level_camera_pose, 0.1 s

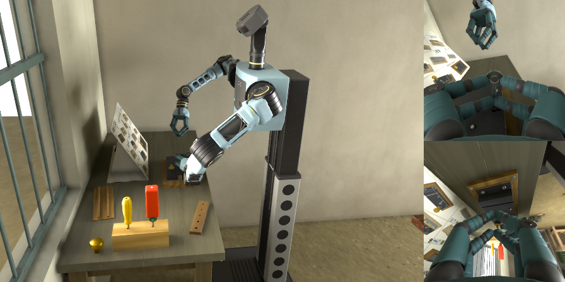R -153 670 1611, -8 82 -57, 99 0 -14, 0, tips 18 -6 131, 19 7 131, -19 5 130, -19 -8 130. L -101 732 1468, -16 4 99, 97 18 15, 15, tips 19 16 108, 19 -15 108, -19 -7 109, -19 7 109. Base. Camera 830, 1 40 92, 100 -2 0
R462668653492582443599500486000t500500500i500500500m500500500r500500500 L475683617484504599597518515015t500500500i500500500m500500500r500500500 B500500500

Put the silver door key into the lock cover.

Rt500502499i500497498m500496499r500503499 L475684617484505599597518515000t500490492i500516485m500514488r500487490
